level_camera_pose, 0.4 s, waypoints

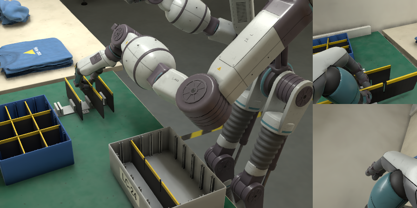R -238 431 1480, -63 -6 -78, -78 0 63, 119, tips 21 -14 152, 30 130 154, 6 130 155. L -250 711 1286, -20 91 37, 89 1 46, 0, tips 23 -50 151, 31 -69 152, 6 -69 150. Camera 812, 0 53 85, 100 0 0
R440608620437494422422500563119t500500500i500500500m500500500 L438678572480591537589501546000t500500500i500500500m500500500

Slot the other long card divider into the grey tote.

L438655569481591537589500546000t501492498i499506498m500505497
